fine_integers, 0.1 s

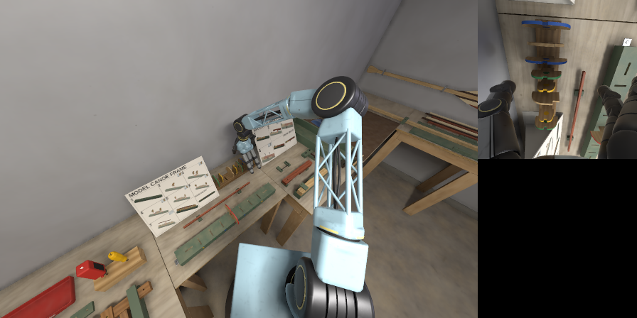R 714 280 174, -1 0 -100, -69 -72 0, 152, tips 0 -88 176, 30 125 157, 0 87 178, -30 125 157. Base. Camera 18 213 951, 66 9 -74, 13 -99 0
71426,27994,17377,29124,-11731,-77,15173,0,-8845,17600,3034,12453,15710,0,8659,17804,-3034,12453,15710,0,0,0

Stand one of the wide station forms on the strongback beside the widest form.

74899,27856,14555,29156,-11779,90,15230,0,-8891,17586,3034,12415,15748,0,8698,17760,-3034,12415,15749,26,0,-2
